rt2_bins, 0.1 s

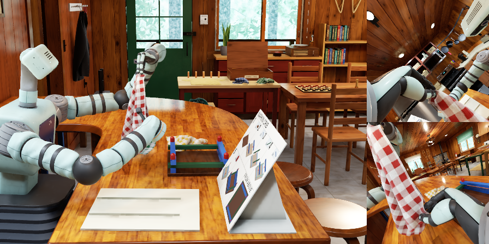R 494 37 1159, -67 65 -37, 70 72 0, 6, tips 13 29 104, 17 46 106, 4 48 106. L 476 96 1374, -12 -69 -71, 12 70 -70, 0, tips 12 -32 105, 18 -41 105, 4 -39 105. Base. Camera 695 -1695 1626, -3 97 -24, 100 3 0

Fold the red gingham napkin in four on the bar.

0 128 128 128 128 128 128 255 128 129 128 128 126 127 128 126 128 128 128 128 128 128 128 255 128 128 128 128 128 128 128 128 128 128 128 128
